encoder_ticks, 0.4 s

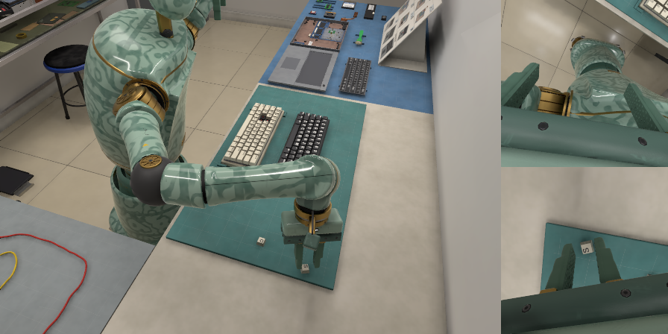R joints 136 68 -113 78 -132 113 -128, 571 -561 54, 4 -24 -97, -99 -14 -1, 26. L joints 156 43 -69 118 -89 146 -144, 301 176 292, 0 0 -100, 0 -100 0, 110. Torso joints 130. Base. Camera 479 -936 697, -5 71 -70, 100 7 0
3600,2825,757,2935,544,3335,591,26,3827,2538,1259,3393,1035,3707,413,110,130,0,0,2048

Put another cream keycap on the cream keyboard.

3583,2828,761,2936,548,3315,604,26,3827,2538,1259,3393,1035,3707,413,110,130,0,0,2048
